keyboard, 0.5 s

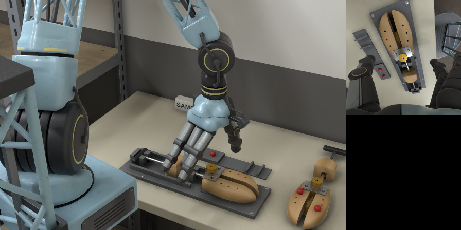R 91 698 1013, 0 100 -1, -76 -1 -65, 150, tips 0 -88 177, 30 124 157, 0 85 178, -30 123 158. Camera 795, 0 49 87, 100 1 0

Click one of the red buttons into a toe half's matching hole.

> a4 r24 w38 q35 x35 thumb 0 13 0 middle 0 -18 0
